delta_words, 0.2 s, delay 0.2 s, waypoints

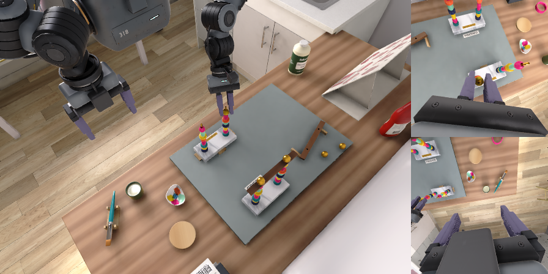R -234 462 350, 0 100 0, -77 0 -64, 94. L 27 712 558, 8 87 -49, -99 0 -17, 23. Base. Camera 894, -5 84 54, 100 6 0

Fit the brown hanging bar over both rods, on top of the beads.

L tipaway 0 open 11 B500501500
